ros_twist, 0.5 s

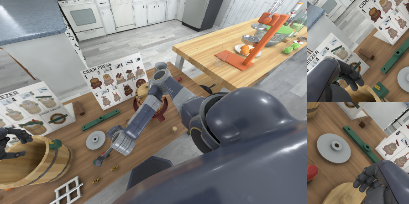R 336 44 78, 0 -1 -100, 96 26 -1, 32, tips 15 23 125, 21 70 125, 4 70 125, -12 71 122, -27 73 109. L 403 300 293, 0 0 -100, -97 26 0, 28, tips 15 -25 124, 24 -68 126, 6 -68 125, -10 -40 66, -22 -39 59. Base. Head -32 54. Camera 94 -37 671, 49 -31 -81, -54 -84 0

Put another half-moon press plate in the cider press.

right_twist: {linear: {x: 0.001, y: 0.000, z: -0.010}, angular: {x: 0.00, y: 0.00, z: 0.00}}
right_gripper: {position: 0.032}
right_thumb: {thumb_x: 0.000, thumb_y: 0.000, thumb_z: 0.000}
right_index: {index_x: 0.000, index_y: 0.000, index_z: 0.000}
right_middle: {middle_x: 0.000, middle_y: 0.000, middle_z: 0.000}
right_ring: {ring_x: 0.000, ring_y: 0.000, ring_z: 0.000}
right_little: {little_x: 0.000, little_y: 0.000, little_z: 0.000}
left_twist: {linear: {x: 0.000, y: -0.004, z: 0.001}, angular: {x: 0.00, y: 0.00, z: 0.00}}
left_gripper: {position: 0.028}
left_thumb: {thumb_x: 0.000, thumb_y: 0.000, thumb_z: 0.000}
left_index: {index_x: 0.000, index_y: 0.000, index_z: 0.000}
left_middle: {middle_x: 0.000, middle_y: 0.000, middle_z: 0.000}
left_ring: {ring_x: 0.000, ring_y: 0.000, ring_z: 0.000}
left_little: {little_x: 0.000, little_y: 0.000, little_z: 0.000}
cmd_vel: {linear: {x: 0.000, y: 0.000}, angular: {z: 0.000}}
head: {pan: 0.00, tilt: 0.00}
